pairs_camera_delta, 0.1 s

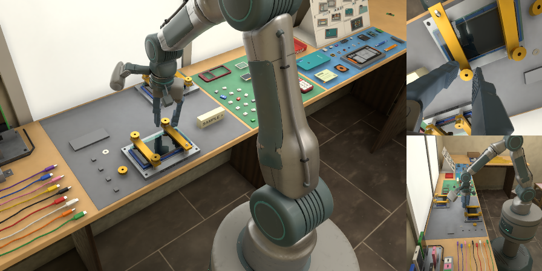R -129 -44 1061, -12 72 68, -99 -9 -8, 32. Base. Camera 760, 6 -73 -68

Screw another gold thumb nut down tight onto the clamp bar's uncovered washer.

position x=+2 y=+4 z=-5 rotation rx=+1.8 ry=-21.6 rz=-19.5
